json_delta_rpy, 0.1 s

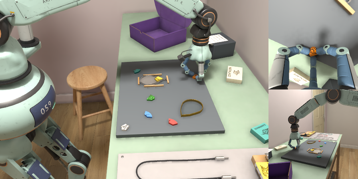R 588 286 21, 0 0 -100, -25 97 0, 20, tips 0 -19 133, 15 9 132, -15 9 133. Base. Camera 559 -568 570, -22 78 -59, 97 23 -6

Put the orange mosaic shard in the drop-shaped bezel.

{"arm": {"position": {"x": -0.8, "y": -0.6, "z": 4.6}, "rotation": {"roll": 0.3, "pitch": -0.4, "yaw": -0.5}, "grip": 0.03}}
